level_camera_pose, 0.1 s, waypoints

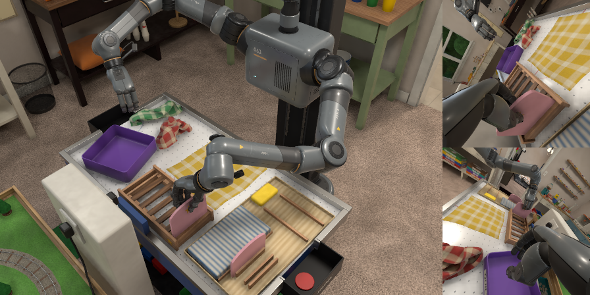R -352 866 1144, 1 100 0, 41 0 -91, 24, tips 17 26 123, 25 67 125, 6 67 124, -14 67 121. L -132 944 746, -20 96 -21, 67 -3 -74, 2, tips 16 -38 124, 24 -57 125, 6 -57 124, -13 -56 121. Base. Camera 1070, -3 69 72, 100 4 0
R412717536501600500541500409024t500500500i500500500m500500500r500500500 L467736436480596479567497426002t500500500i500500500m500500500r500500500 B500500500

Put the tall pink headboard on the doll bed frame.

R412717536501600500542500409023m500499500 L467737436480596479567498426000t505470486i499517492m500508496r500503499
